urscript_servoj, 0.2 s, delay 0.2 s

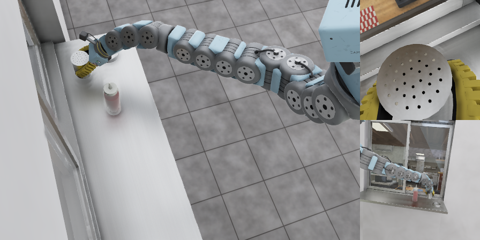R joints 81 23 -18 1 21 -14 -48, 705 -563 84, 70 -16 -70, -22 -98 1, 63. Torso joints 423. Base. Camera 688 238 1260, -21 -37 -91, -94 32 9
servoj([1.4125, 0.4072, -0.3182, 0.0259, 0.3608, -0.2521, -0.8416])
rq_move(80)
set_torso([0.423])
set_base([0.000, 0.000, 0.0000])

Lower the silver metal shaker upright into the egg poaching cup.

servoj([1.6909, 0.4254, -0.4410, -0.0120, 0.2482, -0.2081, -0.6787])
rq_move(121)
set_torso([0.424])
set_base([0.000, 0.000, -0.0002])
